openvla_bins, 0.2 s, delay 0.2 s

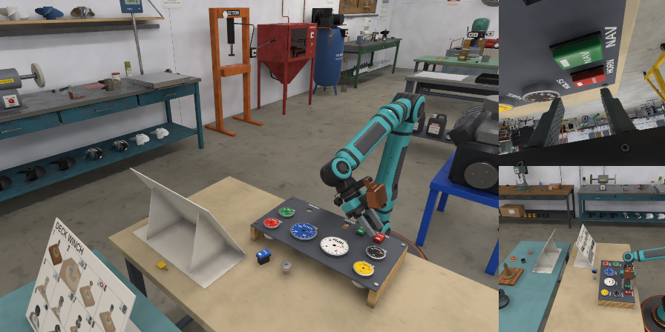R 412 206 1038, 53 83 -18, 71 -32 63, 48. Base. Camera 1603, -1 -90 -44

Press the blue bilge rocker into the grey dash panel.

91 129 125 135 165 150 106 128 128 128
